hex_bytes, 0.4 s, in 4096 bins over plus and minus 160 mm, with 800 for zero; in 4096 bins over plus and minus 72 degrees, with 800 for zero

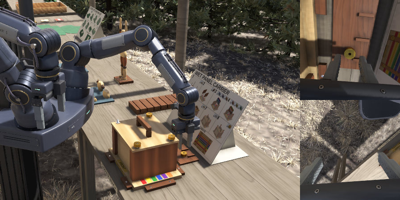R -281 488 961, 0 100 0, 27 0 96, 110. L 162 788 1307, 0 100 0, 90 0 43, 35. Base. Camera 1629, 1 41 91, 100 -2 0

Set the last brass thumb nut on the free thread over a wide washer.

8008008008008008000007F97FF971800800800AE3800800800
